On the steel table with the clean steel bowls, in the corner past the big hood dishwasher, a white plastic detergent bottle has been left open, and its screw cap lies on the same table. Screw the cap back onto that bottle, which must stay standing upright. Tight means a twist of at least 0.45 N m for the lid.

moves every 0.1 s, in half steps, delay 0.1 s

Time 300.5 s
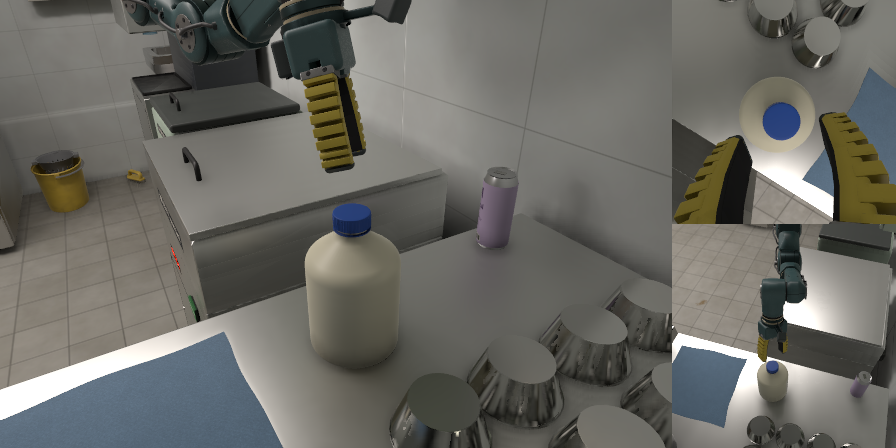C529 R501544370522595477479481404059e452520439

R487466518476498475500
R484468523476498475500
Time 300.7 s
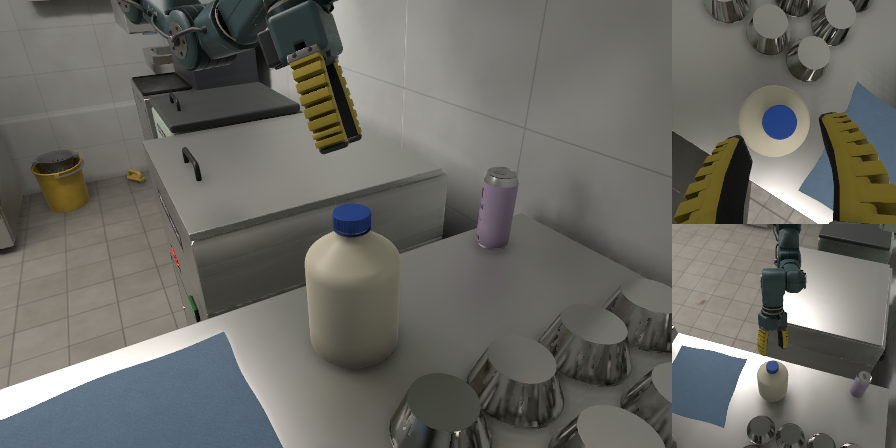C529 R499539372533588467478473406059e445524447

R483470525476498475500
R478476528477498477500
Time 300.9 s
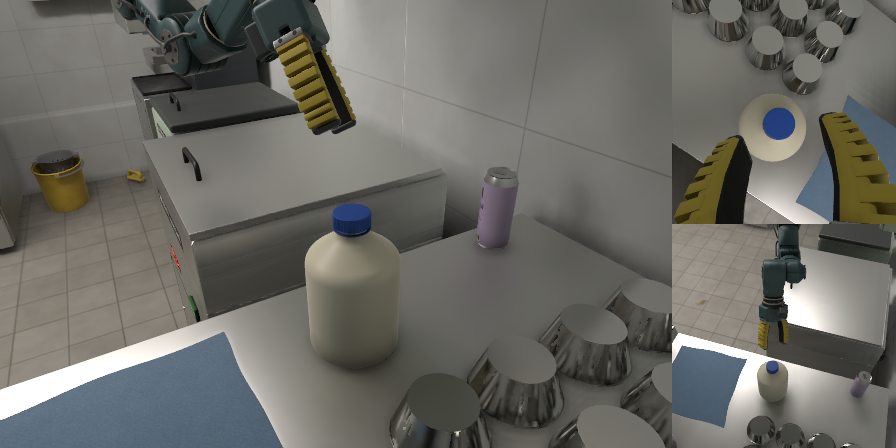C529 R498536374539583461476468408059e442526450

R479478527481498479500
R481484523483498483500e449510547
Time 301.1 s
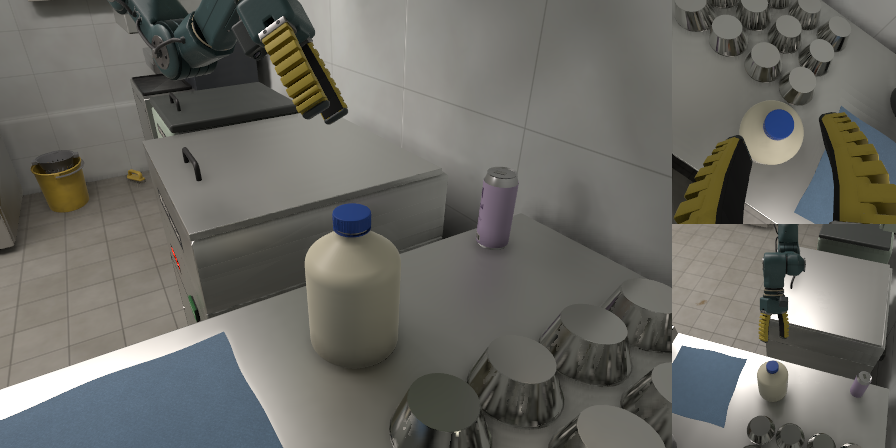C529 R495533378547575453473462412059e433529458

R490492515490498490500e469504530
Re489502509
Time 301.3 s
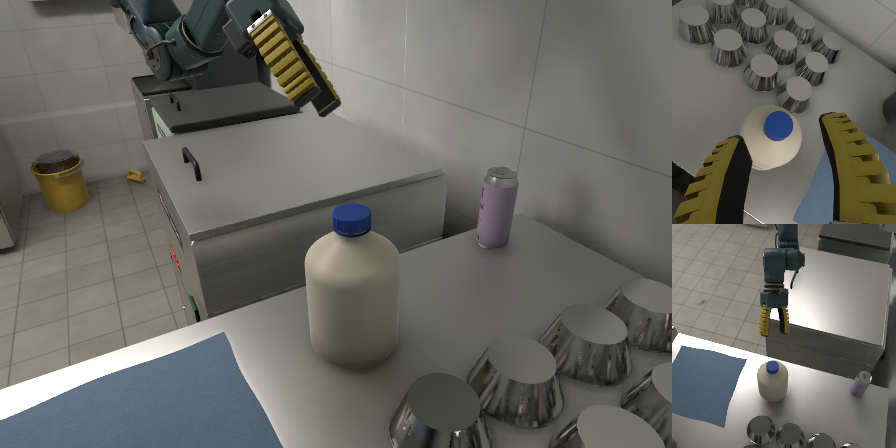C529 R493532380551571450472459413059e429530462

hold
hold
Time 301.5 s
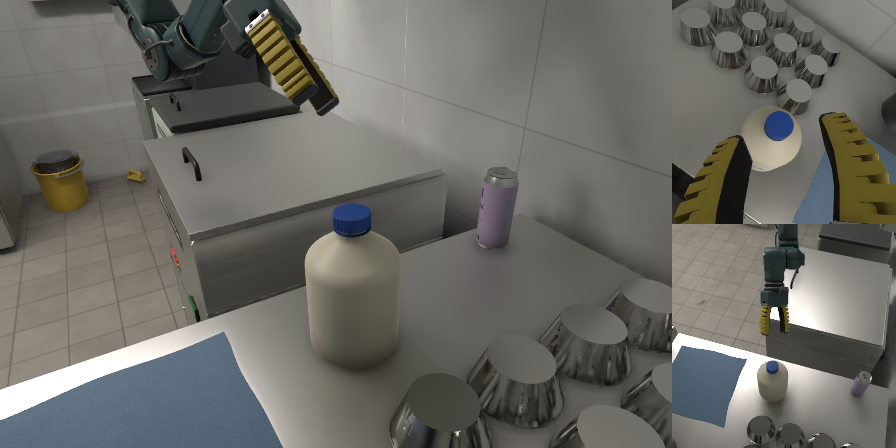C529 R494532380551570450472459413059e429530462

R500500500
hold
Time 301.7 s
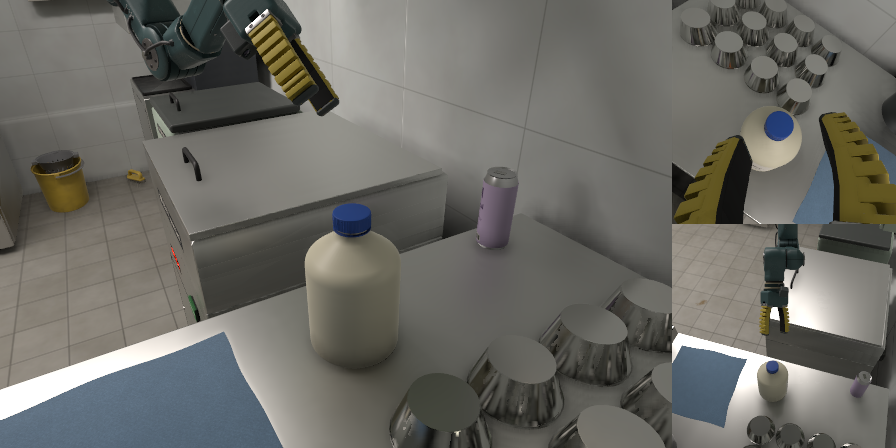C529 R494532380551570451472459413059e429530462

hold
hold
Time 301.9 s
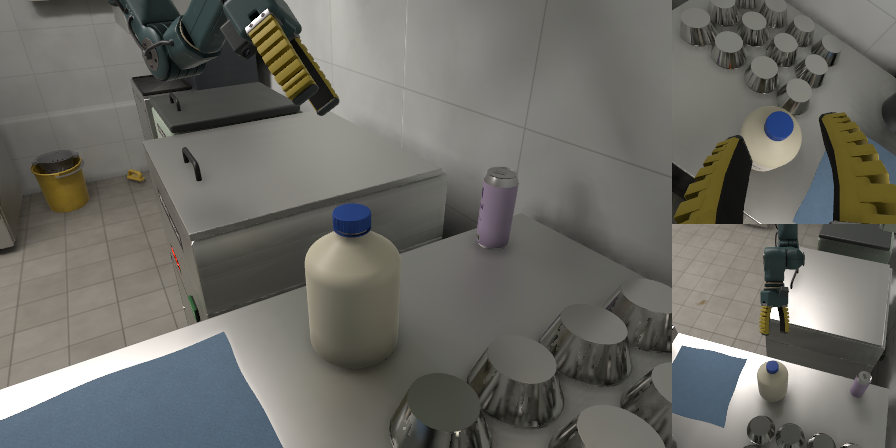C529 R494532380551570451472459413059e429530462

hold
hold
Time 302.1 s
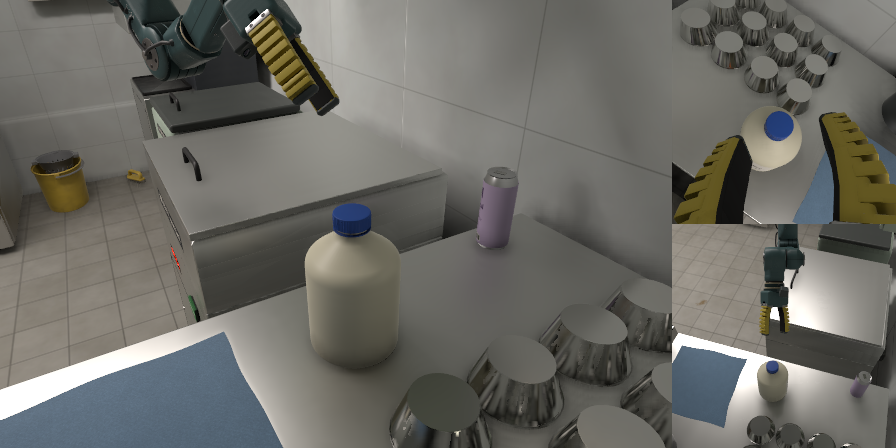C529 R494532380551570451472459413059e429530462

hold
hold
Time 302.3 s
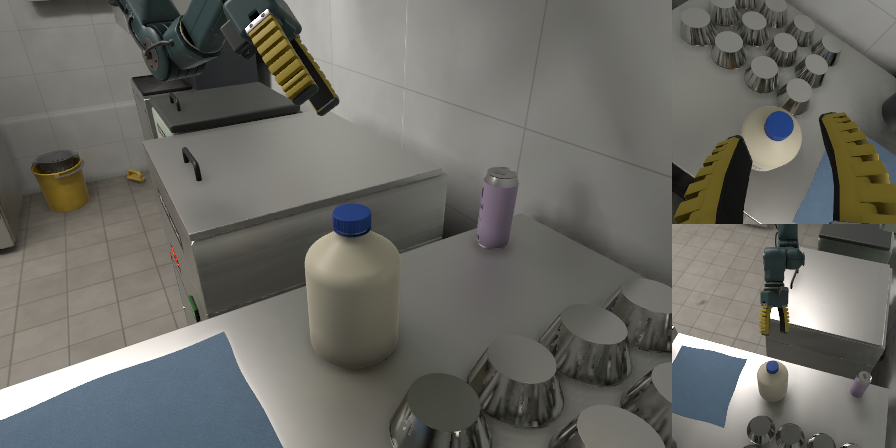C529 R494532380551570451472459413059e429530462

done
